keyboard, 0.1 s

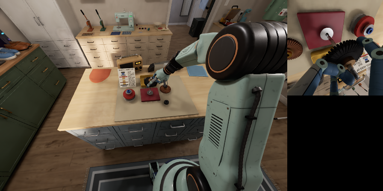R 79 502 524, -44 88 20, -80 -48 36, 83, tips 0 27 98, 55 27 149, -54 26 150. Base. Head -6 51. Camera 667, 0 78 63, 100 0 0

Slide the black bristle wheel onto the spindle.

> f15 x15
